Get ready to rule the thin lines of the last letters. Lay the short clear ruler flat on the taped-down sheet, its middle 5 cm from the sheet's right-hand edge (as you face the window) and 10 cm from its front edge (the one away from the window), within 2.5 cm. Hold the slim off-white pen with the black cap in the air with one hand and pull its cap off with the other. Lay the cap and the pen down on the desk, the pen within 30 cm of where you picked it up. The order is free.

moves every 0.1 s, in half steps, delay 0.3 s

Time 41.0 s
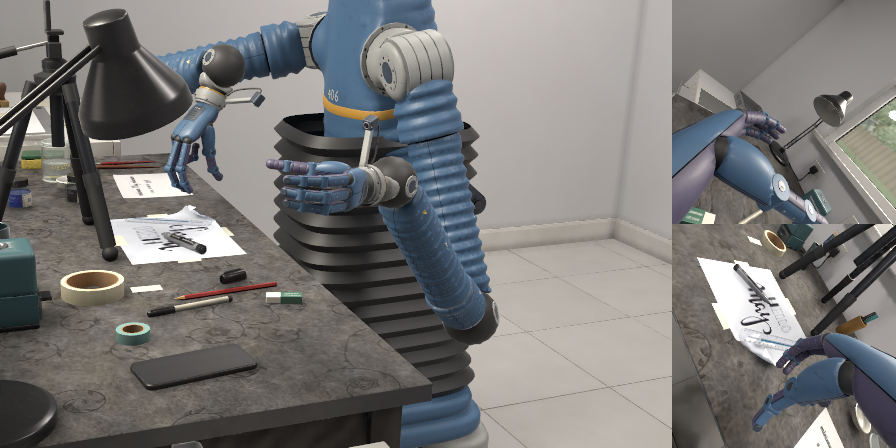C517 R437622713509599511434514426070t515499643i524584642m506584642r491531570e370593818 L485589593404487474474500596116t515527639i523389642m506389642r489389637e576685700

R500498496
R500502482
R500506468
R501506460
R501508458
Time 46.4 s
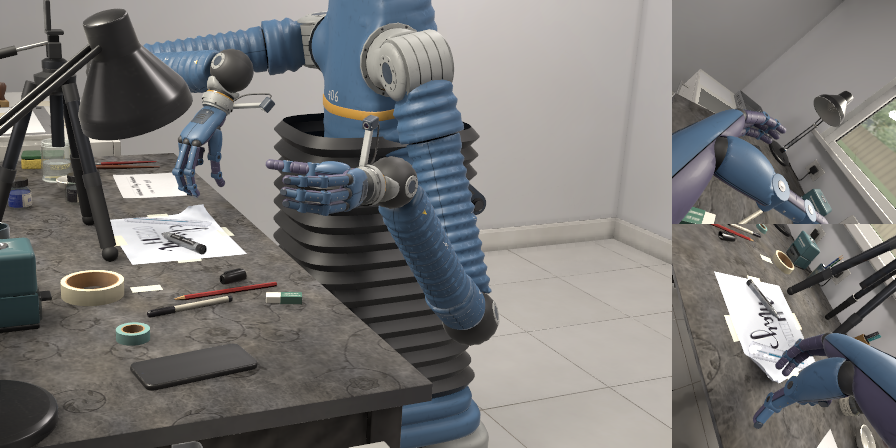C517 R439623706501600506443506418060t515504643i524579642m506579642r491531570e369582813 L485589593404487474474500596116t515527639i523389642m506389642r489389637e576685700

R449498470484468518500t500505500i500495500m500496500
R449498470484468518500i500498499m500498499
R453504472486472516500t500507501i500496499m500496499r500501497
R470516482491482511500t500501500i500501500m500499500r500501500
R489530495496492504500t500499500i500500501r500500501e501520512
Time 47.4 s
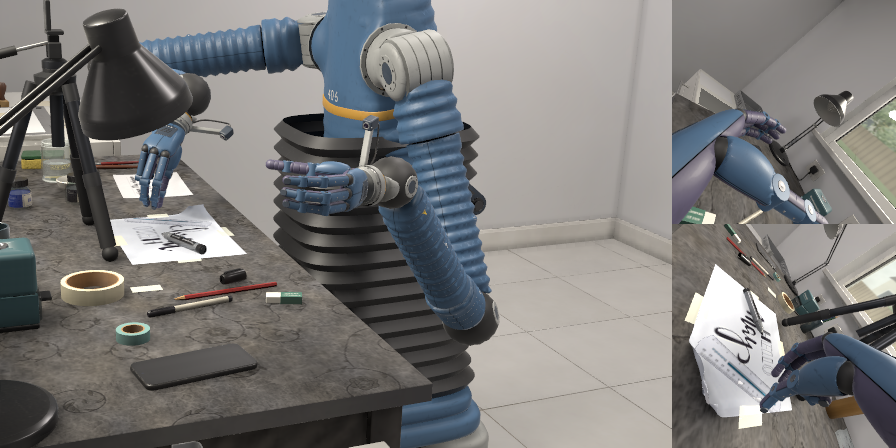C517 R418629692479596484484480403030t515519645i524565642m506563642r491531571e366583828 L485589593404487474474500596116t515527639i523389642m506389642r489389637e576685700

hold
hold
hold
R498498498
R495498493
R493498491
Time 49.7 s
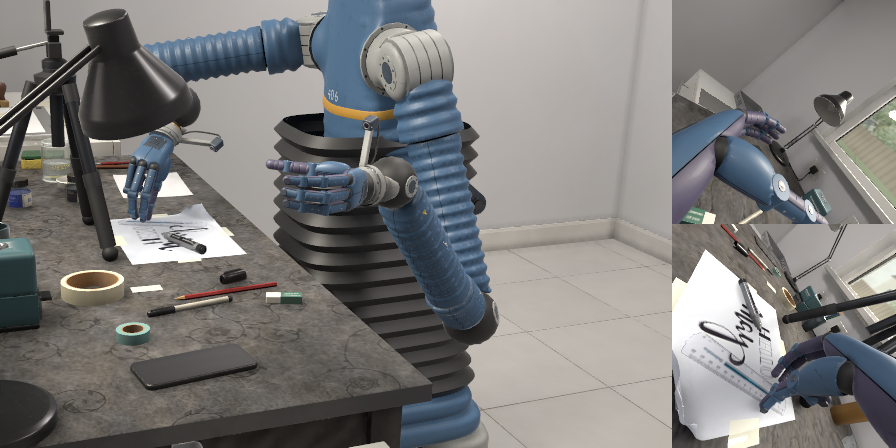C517 R413633686479596484483480403030t515519644i524564642m506564642r491531571e367584825 L485589593404487474474500596116t515527639i523389642m506389642r489389637e576685700

Lr502520452
hold
Lr501501494
Rt500501500i500498500m500498500 Lt500498501i500502500m500502500r500500498
R502486502t501503500m500499499r500500499 L498498502503498494500t500495502i500505500m500505500
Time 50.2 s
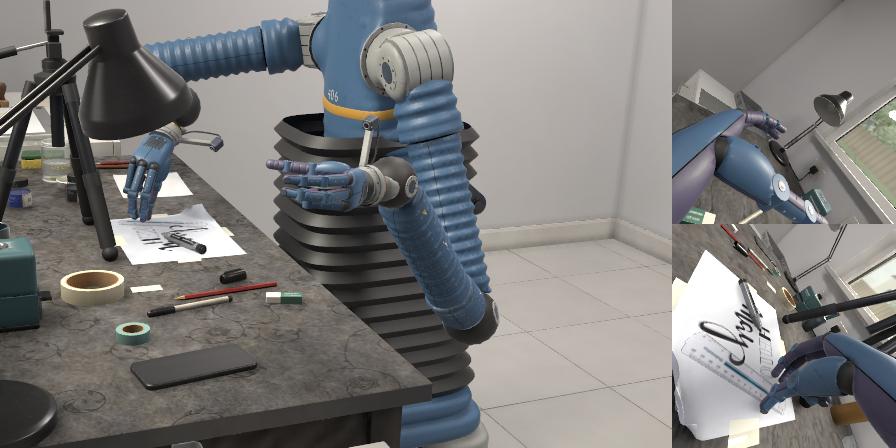C517 R413633686479596484483480403031t514519644i524564642m506564642r491531571e367584825 L485589593404487474474500596116t515527639i524389642m506389642r491468574e576685700

R502470504t501507501i500496499m500497499r500501497 L492502499506498487500t500492502i500508500m500508500
R504452504498500502500t501500500i500499500m500500501r501500500 L486504496511496479500t500490502i500510500m500510500
R506446501496504504500t500499500m500499501r500500501 L484506496513496473500t500490501i500511500m500511500
R513452493489512505500e502492480 L482508496516494470500t500492503i500511500m500511500
R518464486481520506500e507512471 L481510494516494468500t500490500i500511500m500511500
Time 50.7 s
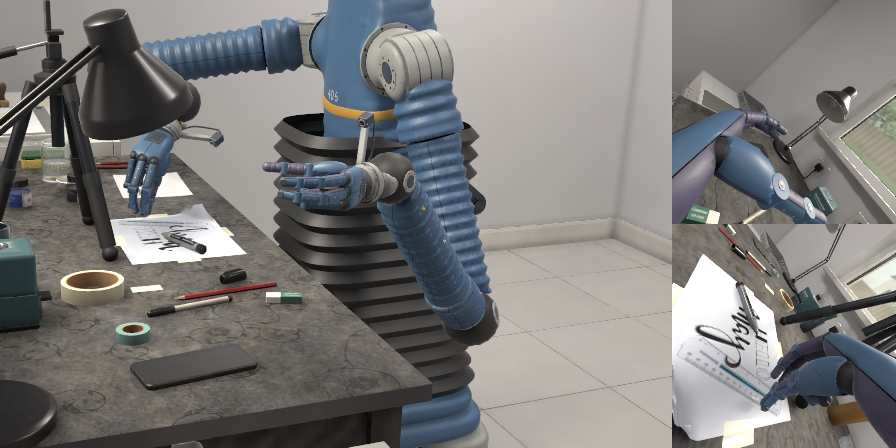C517 R413629686479596483483480404024t515523645i524561642m506562641r491532569e367583825 L483590593404494473473499596110t515521641i524396642m506396642r491469571e576685698

R520472480477524509500 L479508493516494468500t500491500i500511500m500511500
R523476479477526511500 L481508494516494468500t500491499i500511500m500511500e512462415
R521476478477526511500 L479508493516494468500t500494500i500511500m500511500
R523476477477526511500 L479508491516496468500i500511500m500511500
R523476477475526511500 L479508493516496468500t500493499i500511500m500511500
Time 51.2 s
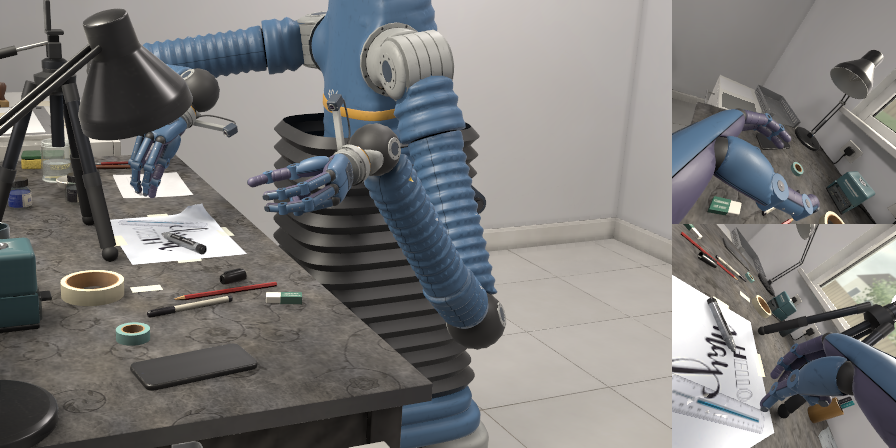C517 R417619682470592474471465411026t515521645i524562642m506562642r491532571e368583820 L478595591408524469466494594077t515506642i524414642m506413642r491469571e576679682

R523478477475526511500e526524437 L479510493516494468500t500494500i500511500m500511500
R523476479477526511500e528518433 L477508493516494468500t500493501i500511500m500511500
R523476477477524511500e528518435 L477508493516494468500t500491501i500511500m500511500
R521476474473516511500e524516448 L477510493516494468500t500490501i500505500m500505500
R517474472471504511500e516510468 L475512491516496468500t499488501i500504500m500504500
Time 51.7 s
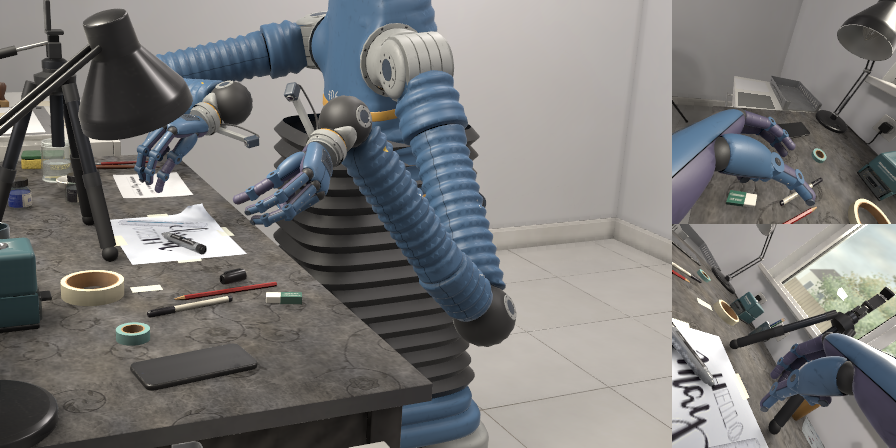C517 R421613674455581464456444430026t515521645i524562642m506562642r491532571e373591805 L473601588421553470459492591052t515498643i524431642m506431642r491469571e576668660

R515472472470494513500e508506485 L475514491516496468500t500488501
R513474471470488513500e505506495 L475520491516494468500t500497500i499503499m500503499
R511474471470486513500e502504498 L475524491516494470500t501483501i498509497m500509497r500500497e482448446
R509474471473486511500e502504498 L475528491515496474500t500499500i500499500m501500500r501500500e511422437
R511476473473486511500e502506496 L473532493513498475500t500497500i501498501e543380423
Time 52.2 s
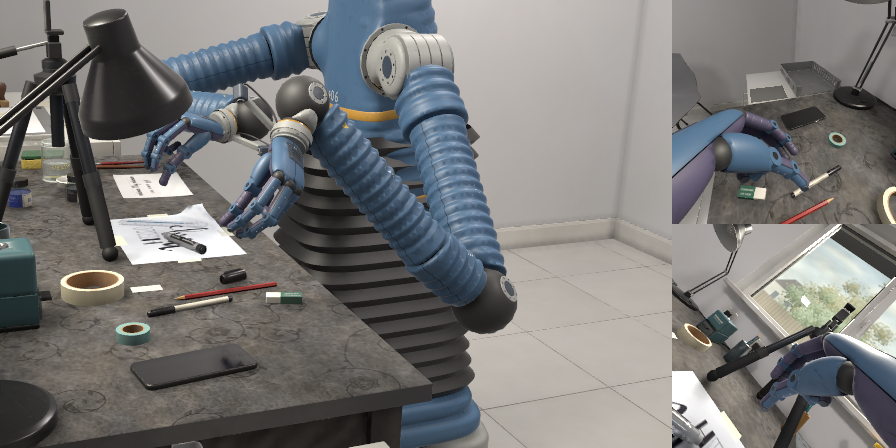C517 R425607667445568451457427447026t515521645i524562642m506562642r491532571e377594794 L468606586440576475453492588029t515483645i524440642m506439642r491469571e572652640

R511474473473486511500e505506495 L475534491513496475500m500495502r500500502e548352415
R511478475475488511500e505508495 L479532491513496475500t500500499e529358427
R507484479479490510500e507508493 L481526494513496479500e508392447
R506486487485492506500 L486516496508498487500e498430468
L496506500e499470488
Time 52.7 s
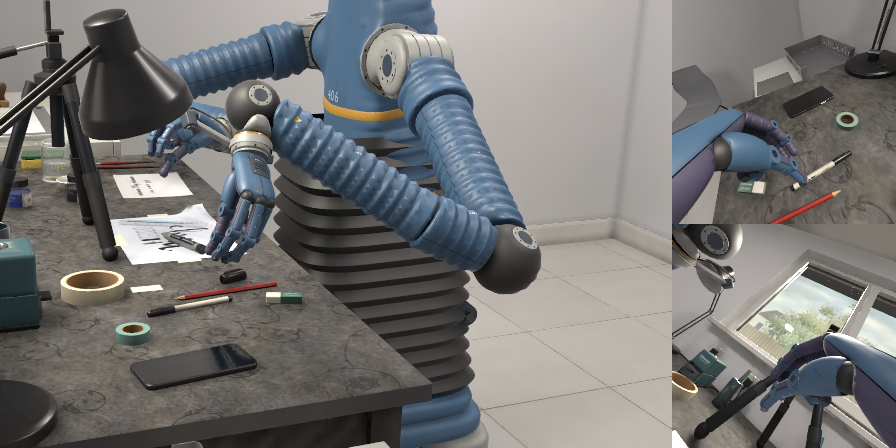C517 R428599656446544428473410465026t515521645i524562642m506562642r491532571e378594794 L462617583465592484446494584022t515477645i524441642m506440642r492469571e576626621

Le500494498
hold
L500494502500500500500
L500494502
R500496502
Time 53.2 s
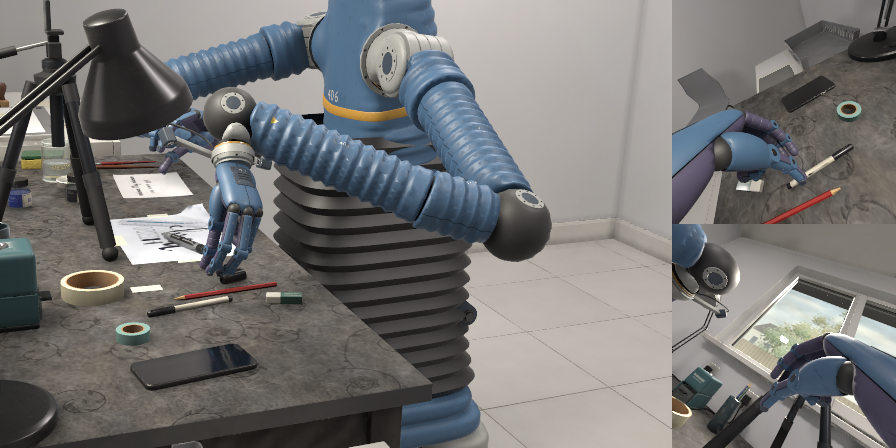C517 R429597653448536422477407472026t515521645i524562642m506562642r491532571e378595793 L460621582473595487445495583021t515476644i524441642m506440642r491469571e577609613

hold
hold
L502494504
L502492504
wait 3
L494508497509502493500e491478489
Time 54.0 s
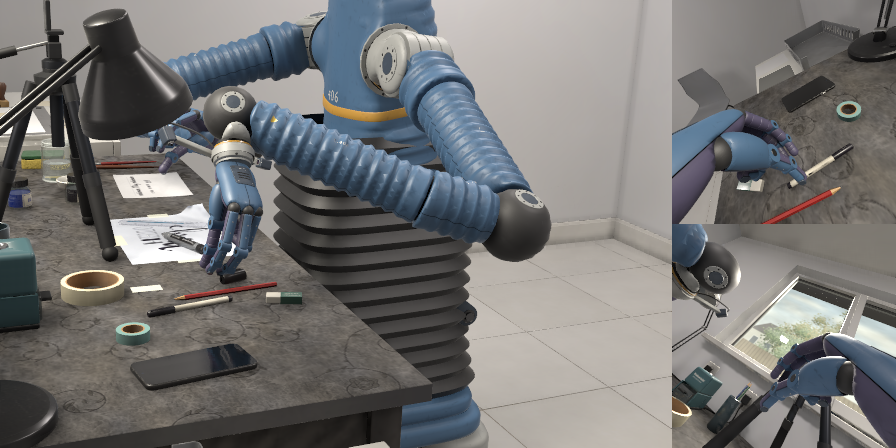C517 R429597653448536422477407472026t515521645i524562642m506562642r491532571e378595793 L460621582473595487445495583021t515476644i524441642m506440642r491469571e577609613

L489520493518502486500e482456480
L483528490522502481500e473448475
L483530490524502481500e467450476
L487532490520502484500e472460481
L493528495513502489500e483472488
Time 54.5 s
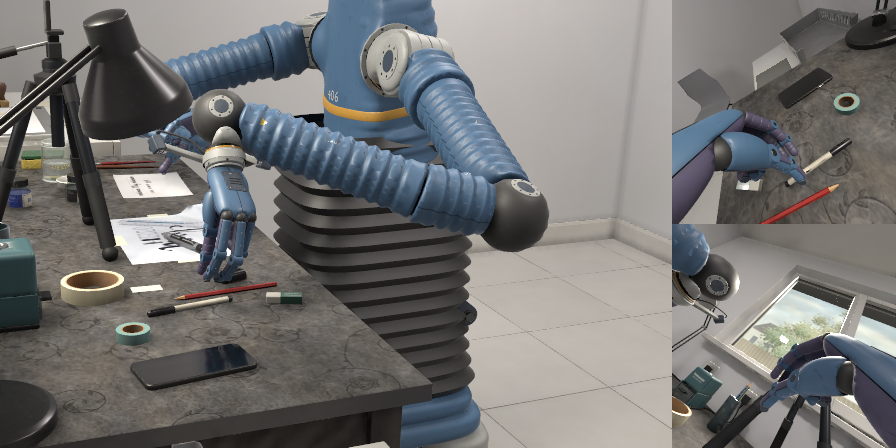C517 R429597653448536422477407472026t515521645i524562642m506562642r491532571e378595793 L459623582478597494445493583021t515476644i524441642m506440642r491469571e575604610

L498526500e493482493
L500520502e500486496
L502514502500500500500e500494498
Le498500500
hold
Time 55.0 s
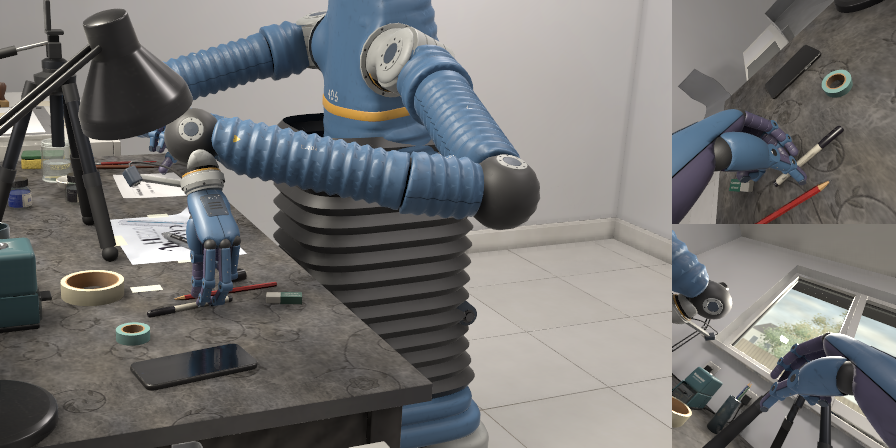C517 R429597653448536422477407472026t515521645i524562642m506562642r491532571e378595793 L456633580491599508445488583021t515476644i524441642m506440642r491469571e570594606

Li500499500
Lt499500500
Lt500496500i500503501m500503501
Lt500495500m500504501
Lt500495500i500504501m500504501
Lt500496500i500505500m500505500
Lt500496500i500505500m500505500
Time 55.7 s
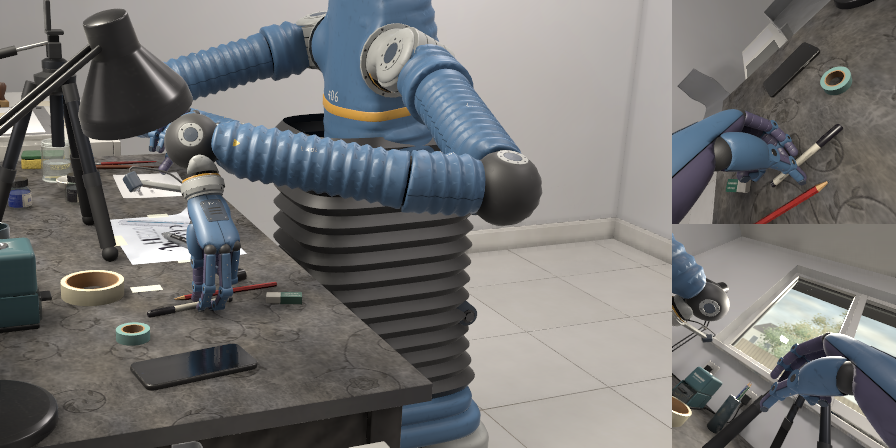C517 R429597653448536422477407472026t515521645i524562642m506562642r491532571e378595793 L456634580491599508445488583019t515475644i524442642m506441642r491469571e571592606

Lt500496499i500505500m500505500
Lt500501500i500499500m500505500
Lt500498500i500501499m500501499r500500499
Lt500496500i499501499r500500496
Lt500494500i500502500m500500499
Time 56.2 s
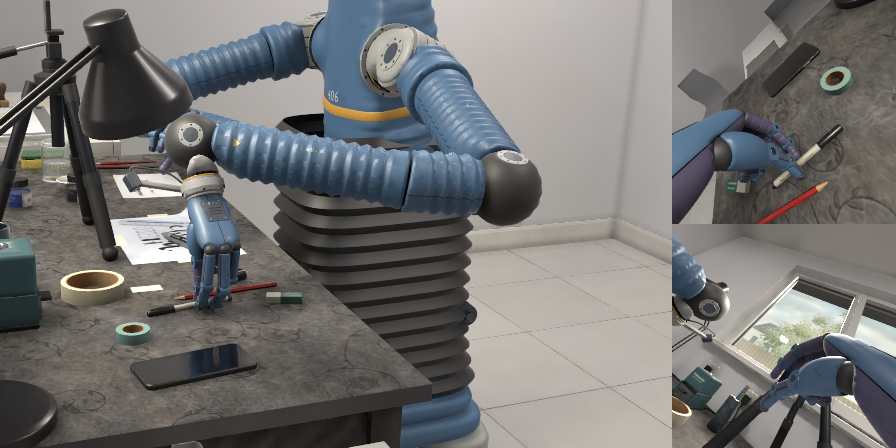C517 R429597653448536422477407472026t515521645i524562642m506562642r491532571e378595793 L456634580491599508445488583006t515470644i524449642m506449643r491469571e571592606

R502496500 L502490502r500500496
R504496498 L502480502r500499496e496494498
R504498496 L500464504i499502499m500502499e497476494
R504498496 L501450508498502500500
R504496496 L500446518496512500500r500499498
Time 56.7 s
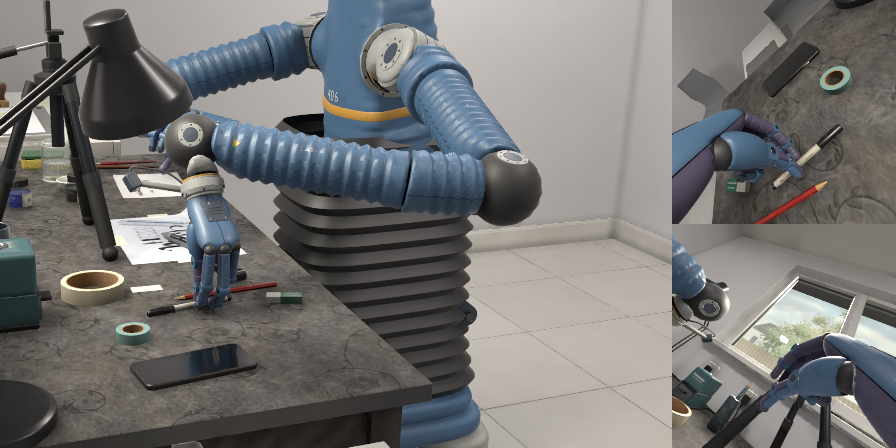C517 R429597653448536422477407472026t515521645i524562642m506562642r491532571e378595793 L456634580491599508445488583006t515470644i524449642m506449642r491468567e571592606

R506496497 L498456532494522499500
R506498497 L497462542492530501500
R504498496 L498464550490534501500
R504498496 L500462552488534499500
R504498496 L498464552488534499500
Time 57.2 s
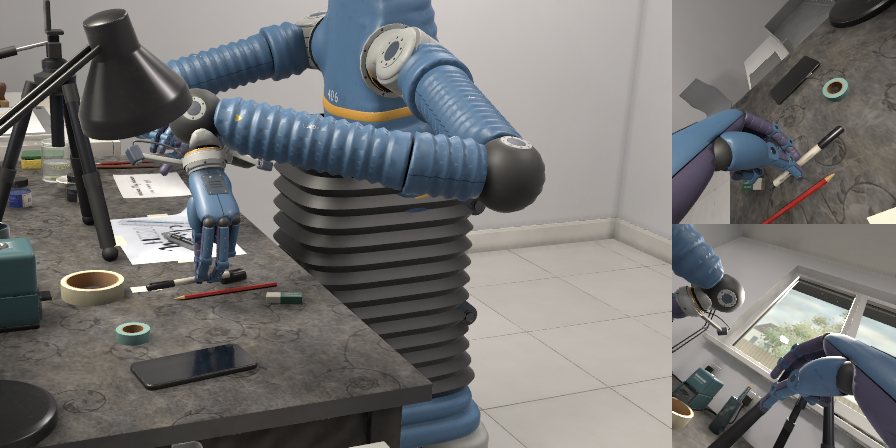C517 R430598651448536422477407472026t515521645i524562642m506562642r491532571e379596792 L456624583492599507452490587005t515470644i523449642m506449642r491467563e572586605

R503498494 L498466550490534501500
R503498494 L498466548490534501500
R504496496e505498489 L498466550490534499500
R506498497e505498489 L498466550490534499500
R507498495e508502487 L498466550490536499500
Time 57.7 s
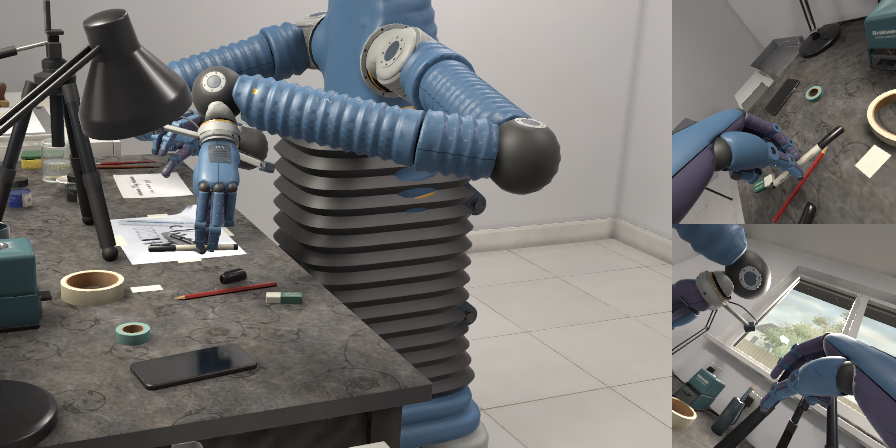C517 R431598650448536422477407472026t515521645i524562642m506562642r491532571e380596790 L456616596493600499481500598005t515470644i523449642m506449642r491467562e577578605

R507498495e508504487 L498464550490536501500
R505496495e507504489 L498464552490536501500
R504496496e507504489 L500464552488534499500
R504498496e507504489 L500466552488534499500
R505500495e507504489 L498466550490536501500
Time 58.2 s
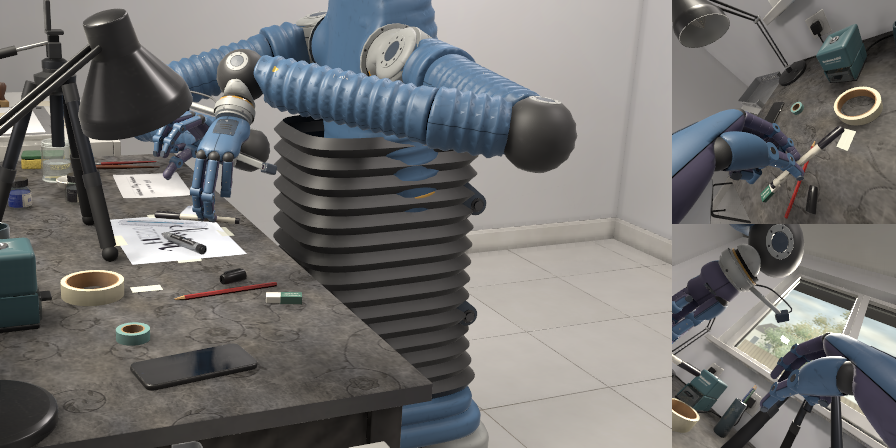C517 R432598648448536422477407472026t515521645i524562642m506562642r491532571e381596788 L455608608492599491513510599005t515470644i523449642m506449642r491467562e582570605

R505498495e507502489 L498464550490536501500
R504496496 L500466550490534499500
R504498496 L499472542492528499500
R505498495 L498476532494522501500
R504498496 L500484520498514502500
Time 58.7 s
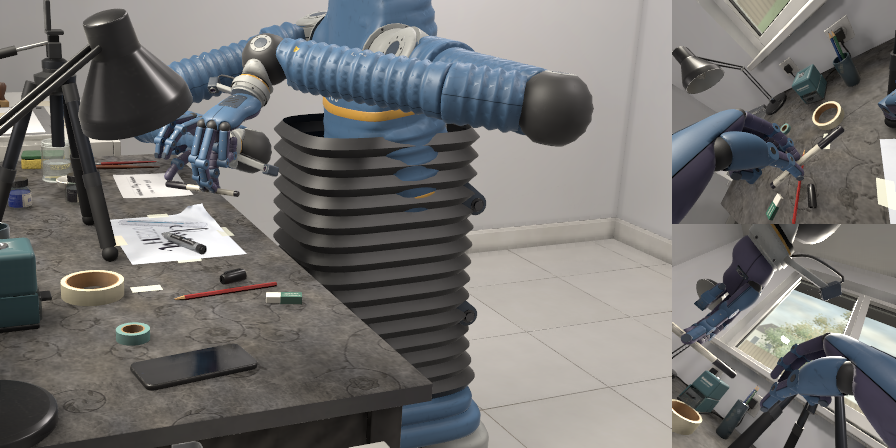C517 R433598646448536422477407472026t515521645i524562642m506562642r491532571e382596786 L455599620488598484544520588005t515470644i523449642m506449642r491467562e588560607

hold
L500496504500500500500
hold
hold
R504496500
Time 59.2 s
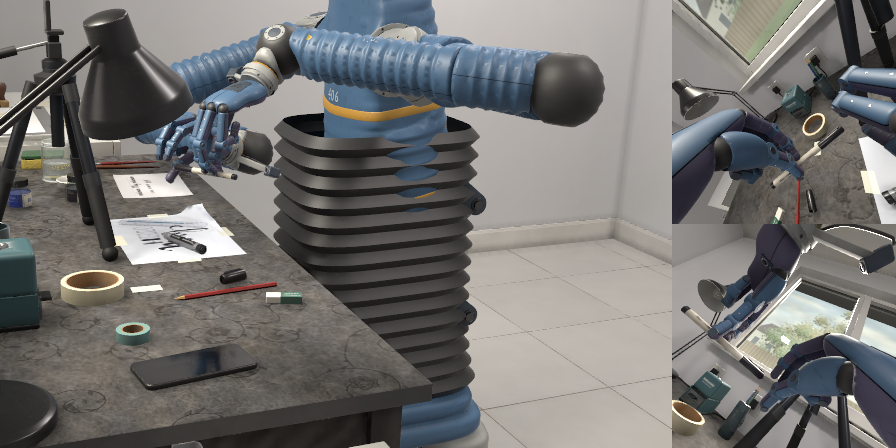C517 R433599644448536422477407472026t515521645i524562642m506562642r491532571e383597785 L455595627485597481558524578005t515470644i523449642m506449642r491467562e591553609

R512498487498502500500e520532482 L502494504
R521502474e537562474
R528504471e543574473
R531498473e543564475 L500496502
R527496479e535542474
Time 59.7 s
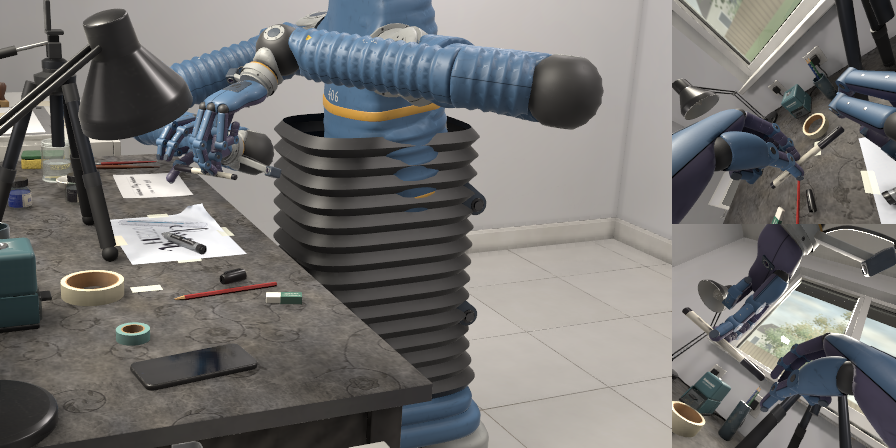C517 R434599644448536422477407472026t515521645i524562642m506562642r491532571e384599784 L455595627486597481558524578005t515470644i523449642m506449642r491467562e591554609

R524494485e525516475
R515496494
hold
hold
Rt500501500i500498500m500498500
